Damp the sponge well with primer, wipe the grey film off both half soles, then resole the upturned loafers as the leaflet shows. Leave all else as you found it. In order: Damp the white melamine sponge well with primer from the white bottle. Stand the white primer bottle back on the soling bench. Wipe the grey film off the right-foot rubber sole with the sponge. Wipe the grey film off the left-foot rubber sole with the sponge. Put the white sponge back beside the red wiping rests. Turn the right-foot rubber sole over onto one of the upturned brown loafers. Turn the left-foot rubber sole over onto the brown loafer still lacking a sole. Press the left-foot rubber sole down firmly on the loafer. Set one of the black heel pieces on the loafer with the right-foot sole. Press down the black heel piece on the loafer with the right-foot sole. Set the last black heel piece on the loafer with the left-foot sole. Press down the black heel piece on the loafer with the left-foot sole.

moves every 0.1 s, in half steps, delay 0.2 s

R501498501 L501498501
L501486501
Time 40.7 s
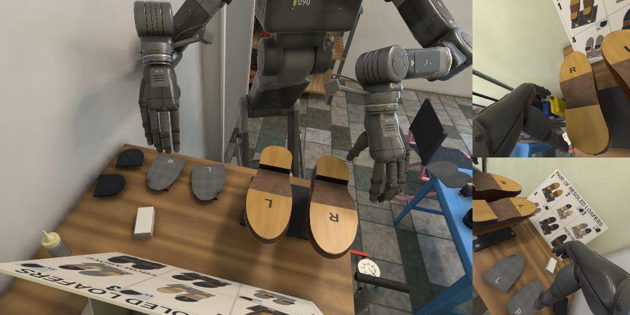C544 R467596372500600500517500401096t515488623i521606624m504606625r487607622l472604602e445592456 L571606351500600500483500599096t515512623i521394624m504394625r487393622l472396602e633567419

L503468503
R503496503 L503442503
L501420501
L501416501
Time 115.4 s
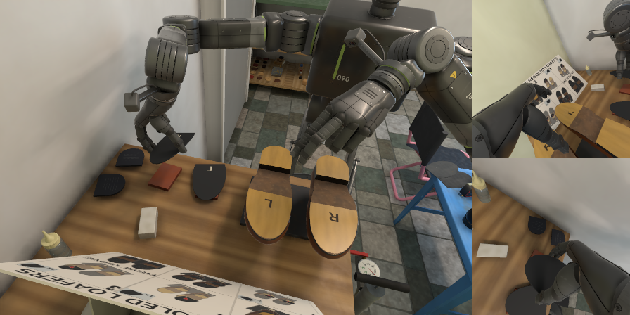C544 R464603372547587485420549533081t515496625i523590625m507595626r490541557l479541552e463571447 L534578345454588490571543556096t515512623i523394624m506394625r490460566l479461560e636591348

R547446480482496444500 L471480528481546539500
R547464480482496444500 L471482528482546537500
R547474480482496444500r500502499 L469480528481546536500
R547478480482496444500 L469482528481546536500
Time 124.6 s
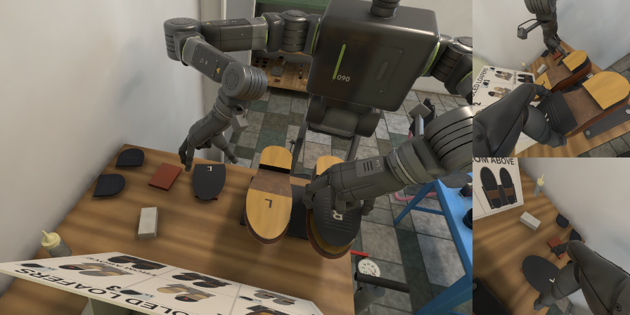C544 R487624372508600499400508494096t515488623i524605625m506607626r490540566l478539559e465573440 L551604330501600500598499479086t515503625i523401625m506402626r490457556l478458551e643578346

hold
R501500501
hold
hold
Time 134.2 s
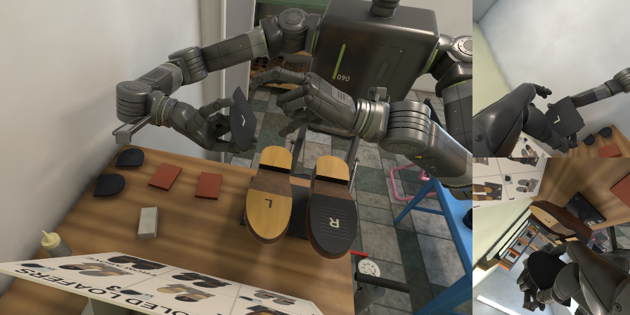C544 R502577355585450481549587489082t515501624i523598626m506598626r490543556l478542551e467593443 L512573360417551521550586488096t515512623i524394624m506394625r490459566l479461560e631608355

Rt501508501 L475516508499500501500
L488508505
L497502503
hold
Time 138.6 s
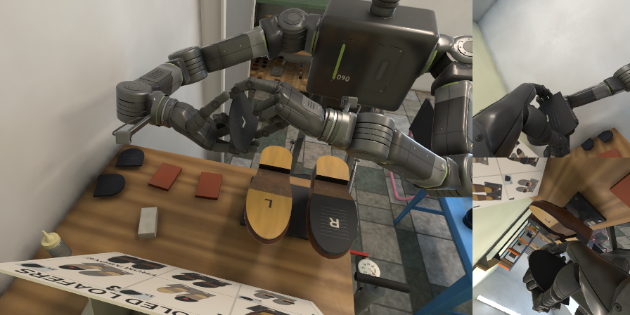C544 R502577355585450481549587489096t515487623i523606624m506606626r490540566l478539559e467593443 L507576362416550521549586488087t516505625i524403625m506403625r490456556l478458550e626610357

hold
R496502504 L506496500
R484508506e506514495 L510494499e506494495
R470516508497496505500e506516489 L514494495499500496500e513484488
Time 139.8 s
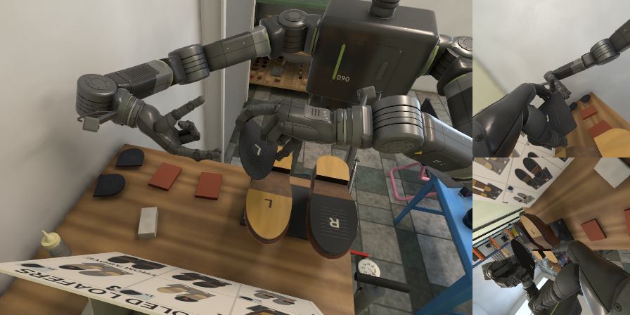C544 R485587362598487517518594471096t515487623i523606624m506606626r490540566l478539559e469583431 L515588348453588512585548480086t516505625i524403625m506403625r490456556l478458550e629589349

R472504522472474541500e500448494 L512536462486498451500
R473506521471472542500e500462500 L513540464486498451500
R473508521471470542500 L512540468488500457500
R473508521469470544500 L510536478491500468500
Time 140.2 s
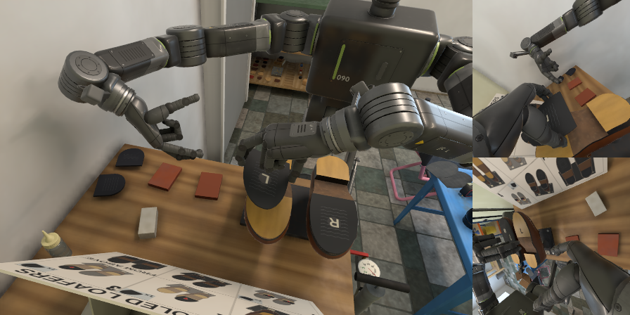C544 R479590367593517534500589455096t515487623i523606624m506606626r490540566l478539559e469571431 L518596341484599504596516478086t515504624i524403625m506403625r490456556l478458550e620576350

R475508523468470542500 L508528488494500481500
R476506524468470542500 L504516496
R476508524469470544500
R476508524469470544500 L504502502
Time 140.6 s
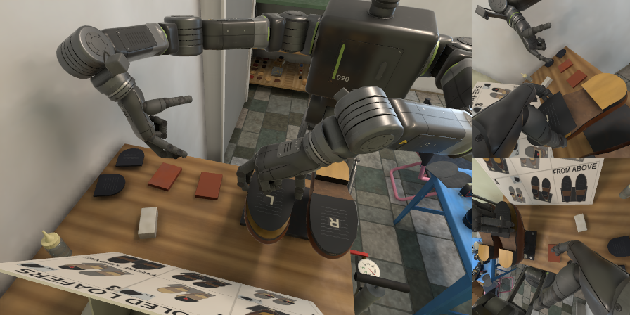C544 R471594372573552544487574434096t515487623i523606624m506606626r490540566l478539559e466568438 L520603337500600500597500477086t515504624i524403625m506403625r490456556l478458550e614573352

R477510526468470542500
R476512527469472541500
R474518528469472541500e486502571
R473522530469470541500
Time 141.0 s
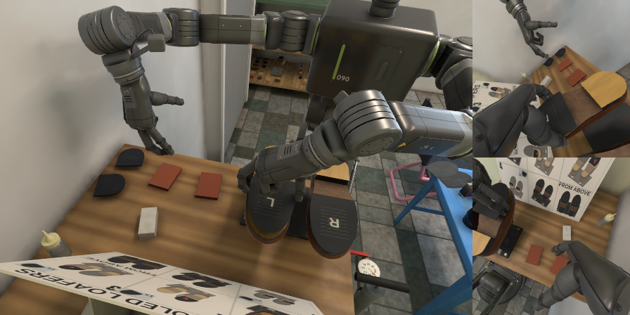C544 R464598377541581541483551416096t515487623i523606624m506606626r490540566l478539559e463568451 L520603337500600500597500477086t515504624i524403625m506403625r490456556l478458550e615573352

R470528529469470544500
R468534531469472544500
R468538531469472541500
R468538531471472539500
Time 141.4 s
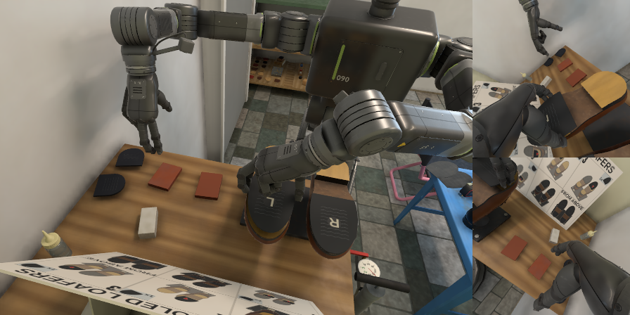C544 R455606383500597523493523403096t515487623i523606624m506606626r490540566l478539559e461570468 L520603337500600500597500477086t515504624i524403625m506403625r490456556l478458550e615574352

R470536529472472538500
R473532527474474534500
R482524522480482526500
R491514514488490516500
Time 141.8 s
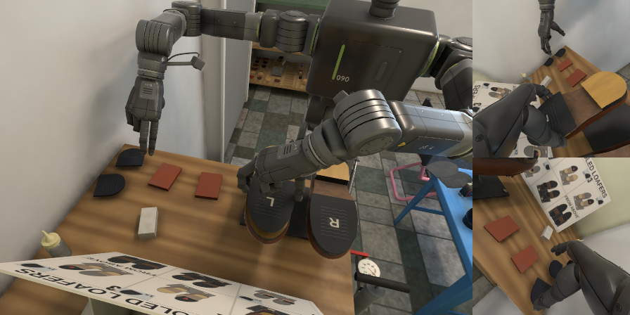C544 R447614388471596501509503400096t515487623i523606624m506606626r490540566l478539559e463573487 L520603337500600500597500477086t515504624i524403625m506403625r490456556l478458550e615574352

hold
R501500501499498501500
hold
hold
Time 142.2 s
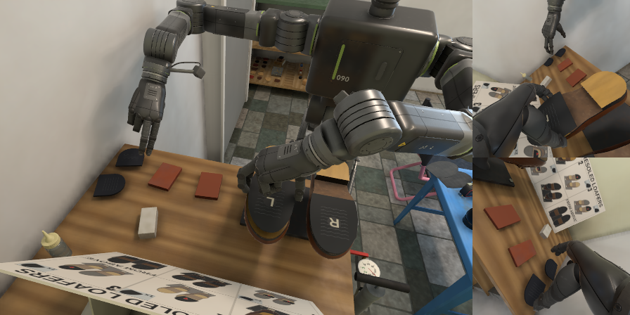C544 R446616389466594496512500401096t515487623i523606624m506606626r490540566l478539559e465574491 L520603337500600500597500477086t515504624i524403625m506403625r490456556l478458550e615574352

L503496503
hold
hold
hold
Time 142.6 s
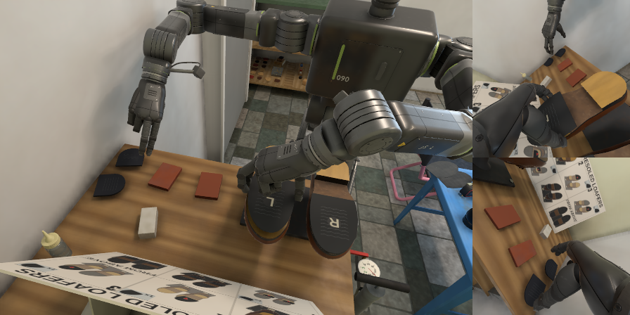C544 R446616389466594496512500401096t515487623i523606624m506606626r490540566l478539559e465574492 L520603337500600500597500477086t515504624i524403625m506403625r490456556l478458550e615574352

hold
R504494502
hold
R501496501
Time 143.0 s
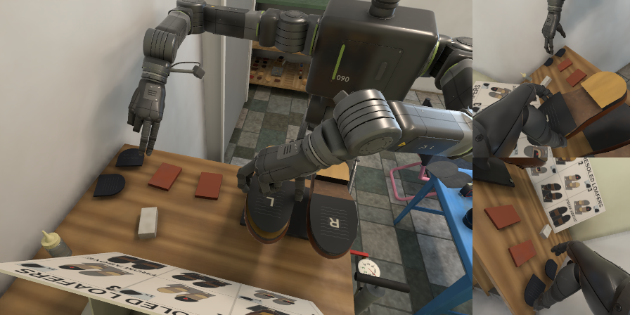C544 R446615389466594496512500401096t515487623i523606624m506606626r490540566l478539559e465574492 L520603337500600500597500477086t515504624i524403625m506403625r490456556l478458550e615574352

hold
hold
hold
hold
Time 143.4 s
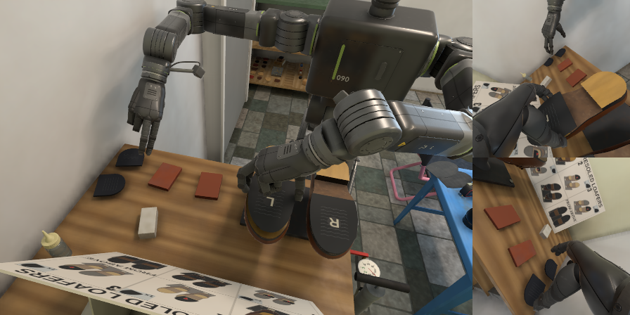C544 R445615389466594496512500401096t515487623i523606624m506606626r490540566l478539559e465574492 L520603337500600500597500477086t515504624i524403625m506403625r490456556l478458550e615574352

hold
Lt501490502i499506501m501505500
hold
hold
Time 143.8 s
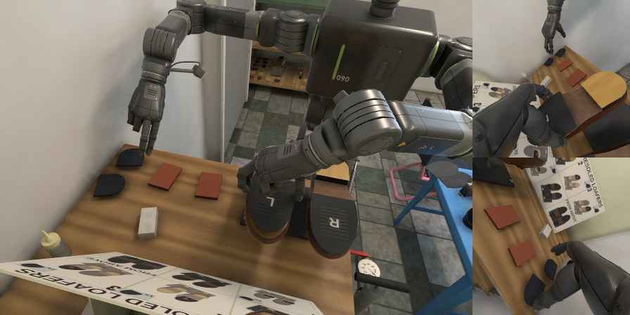C544 R445615389466594496512500401096t515487623i523606624m506606626r490540566l478539559e465574492 L520603337500600500597500477087t515505624i523403625m506403625r490456556l478458550e615574352

hold
hold
hold
hold
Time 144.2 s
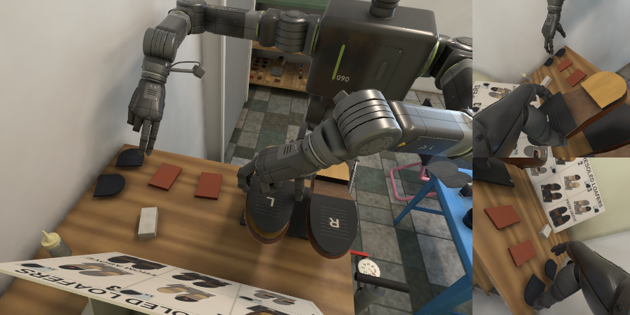C544 R445615389466594496512500401096t515487623i523606624m506606626r490540566l478539559e465574492 L520603337500600500597500477087t515505625i523403625m506403625r490456556l478458550e615574352

hold
hold
hold
hold
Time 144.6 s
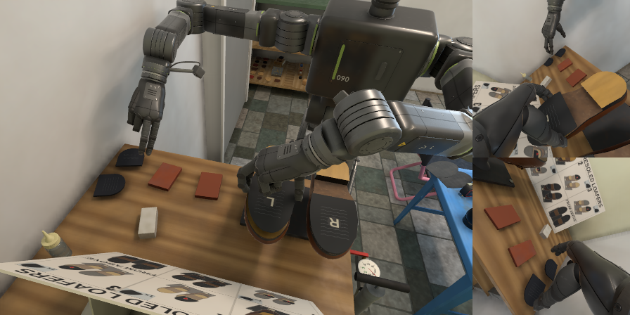C544 R445615389466594496512500401096t515487623i523606624m506606626r490540566l478539559e465574492 L520603337500600500597500477087t515505625i523403625m506403625r490456556l478458550e615574352

hold
hold
hold
hold
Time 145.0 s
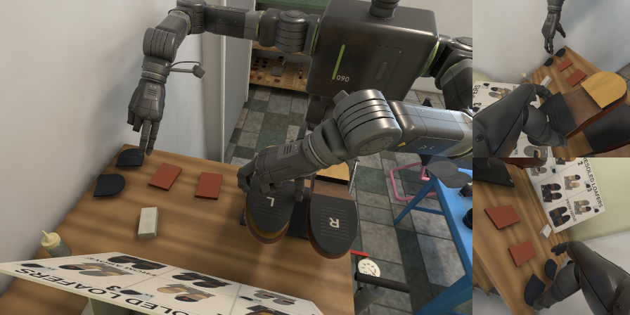C544 R445615389466594496512500401096t515487623i523606624m506606626r490540566l478539559e465574492 L520603337500600500597500477087t515505625i523403625m506403625r490456556l478458550e615574352

hold
hold
hold
hold
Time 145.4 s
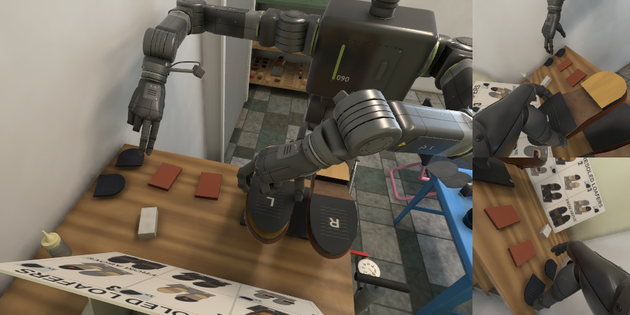C544 R445615389466594496512500401096t515487623i523606624m506606626r490540566l478539559e465574492 L520603337500600500597500477087t515505625i523403625m506403625r490456556l478458550e615574352

hold
R501498501t500503501i500497501m500499500 L501498501
R494504502t500508502i500492502m500495500 L501504501499498501500
R483512507i500492501 L500510500
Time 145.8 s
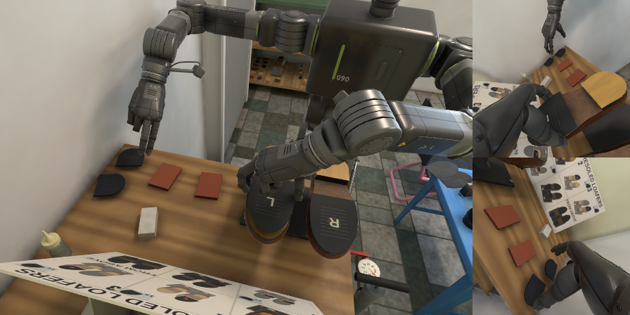C544 R445615389466594496512500401096t515488623i523606624m506606625r490540566l478539559e465574492 L520603337500600500597500477087t515505625i523403625m506403625r490456556l478458550e614574352

R467524511m500495500 L501516499497498500500
R452534513m500495500 L500518500496498501500
R447538512t500504500m500498500 L501514501
R450536513t500501500m500499500 L503506500
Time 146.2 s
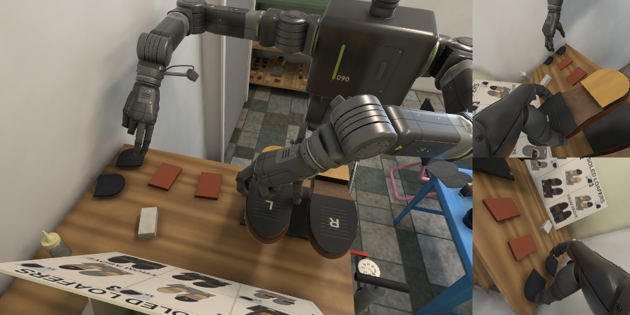C544 R437622391467594496512500401088t515495625i523598625m506599625r490540566l478539559e465574492 L519607337499600498598500479087t515505625i523403625m506403625r490456556l478458550e615576352

R461526510t500502500i500498500m500499500
R474516507t499498500i501500500
R490506504i500501500
R499500501 Lt499489501i500505501
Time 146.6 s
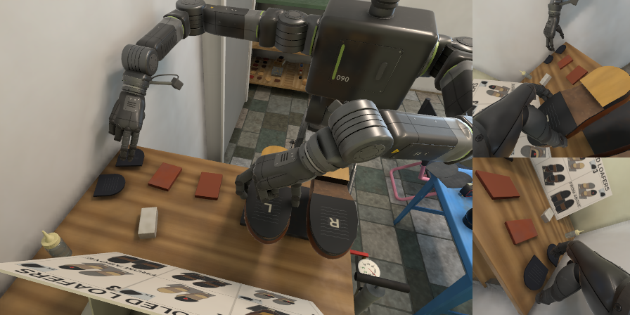C544 R429627393467594496512500401085t515497625i524596625m506598625r490540566l478539559e465574491 L519608337499600498598500479086t516505625i523403625m506403625r490456556l478458550e615576352

hold
hold
Lt500492501i500505500m500504500
Lt500498500i500502500m500501500
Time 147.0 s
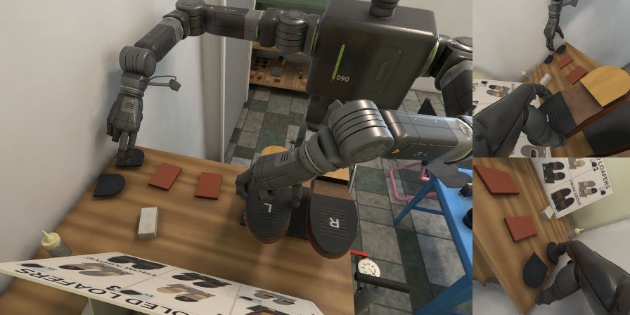C544 R428628393466594496512500401088t515495625i523598625m506598625r490540566l478539559e465574491 L519608337499600498598500479086t515504624i524402625m506403625r490456556l478458550e615576352

Lt500501500i500499500m500499500
Lt500501500i500498500m500499500
Lt500502500i500498500m500498500
Lt500502500i500498500m500498500
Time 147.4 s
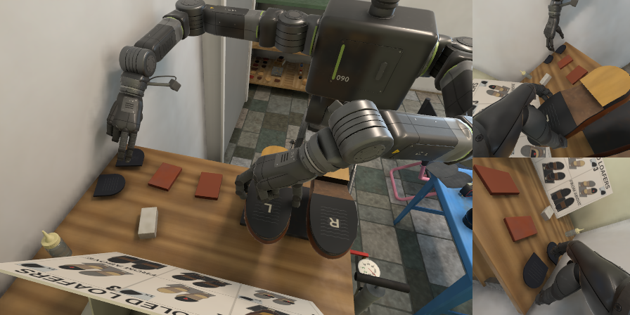C544 R428628393466594496512500401088t515495625i523598625m506598625r490540566l478539559e465574491 L519608337499600498598500479090t515506624i524401625m506401625r490456556l478458550e616576352

Lt500505499i500495500m500494500r500501501l500501501
L501498501i500494499m500493500r500501502l501503503
Lt500503499r500502506l500501504
Li500499500r500501504l501501503
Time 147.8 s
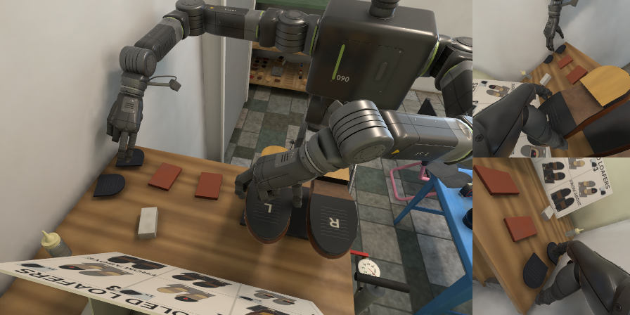C544 R428628393466594496512500401088t515495625i523598625m506598625r490540566l478539559e465574491 L519608336499600498598500479096t515510623i524395624m507396625r490457557l478460552e615576352

Lt500501500r500502506l501500506
Lr500501505
hold
Lr500500502
